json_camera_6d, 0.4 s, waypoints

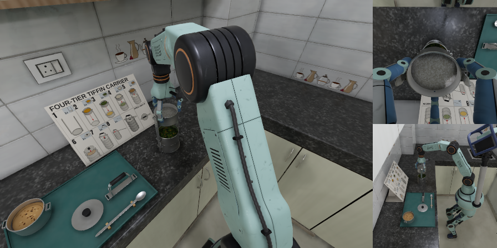R -90 -53 717, 1 74 67, -95 22 -23, 98, tips 0 -59 147, 48 27 147, -49 28 147. Base. Camera 656, 0 -75 -67
{"arm": {"position": [-0.090, -0.053, 0.717], "rotation": [0.313, 0.631, -0.709, -0.950, 0.217, -0.226], "gripper": 0.098, "thumb": [0.000, -0.059, 0.147], "index": [0.048, 0.027, 0.147], "middle": [-0.049, 0.028, 0.147]}, "base": [0.000, 0.000, 0.000]}

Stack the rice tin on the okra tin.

{"arm": {"position": [-0.091, -0.007, 0.758], "rotation": [0.322, 0.637, -0.700, -0.947, 0.218, -0.236], "gripper": 0.083, "thumb": [0.000, -0.036, 0.145], "index": [0.017, 0.009, 0.141], "middle": [-0.018, 0.010, 0.141]}, "base": [0.000, 0.000, 0.000]}
